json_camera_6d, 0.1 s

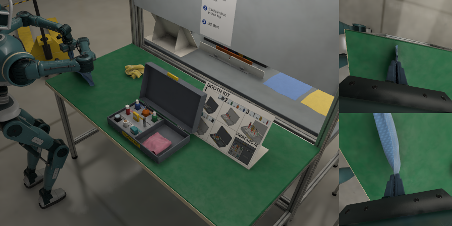R -516 -267 2115, 0 74 67, 75 -44 50, 2. L -663 -373 2240, 1 75 67, 73 -46 50, 3. Base. Camera 2094, 1 -76 -65
{"right": {"position": [-0.516, -0.267, 2.115], "rotation": [-0.667, -0.499, 0.554, 0.745, -0.443, 0.498], "gripper": 0.002}, "left": {"position": [-0.663, -0.373, 2.240], "rotation": [-0.679, -0.486, 0.550, 0.734, -0.455, 0.503], "gripper": 0.003}, "base": [0.000, 0.000, 0.000]}

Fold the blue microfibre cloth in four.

{"right": {"position": [-0.525, -0.254, 2.117], "rotation": [-0.665, -0.499, 0.555, 0.746, -0.477, 0.465], "gripper": 0.003}, "left": {"position": [-0.671, -0.360, 2.242], "rotation": [-0.677, -0.487, 0.552, 0.735, -0.489, 0.470], "gripper": 0.004}, "base": [0.000, 0.000, 0.000]}
